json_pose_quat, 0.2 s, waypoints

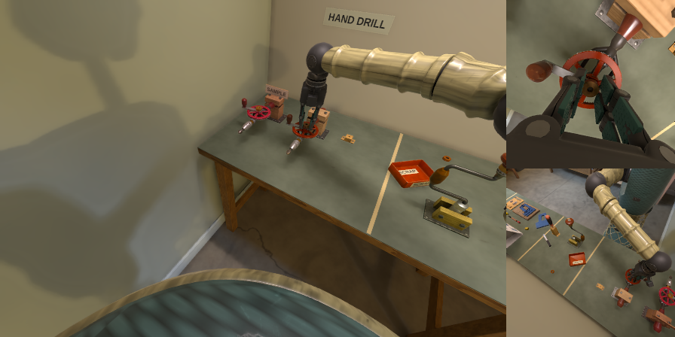R 829 178 909, 0 0 -100, 21 -98 0, 24. Base. Camera 121 37 1389, 60 32 -73, 47 -88 0
{"arm": {"position": [0.829, 0.178, 0.909], "rotation": [0.001, -0.994, -0.106, -0.001], "gripper": 0.024}, "base": [0.000, 0.000, 0.000]}

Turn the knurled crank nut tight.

{"arm": {"rotation": [0.001, -0.999, -0.043, -0.001], "gripper": 0.015}}
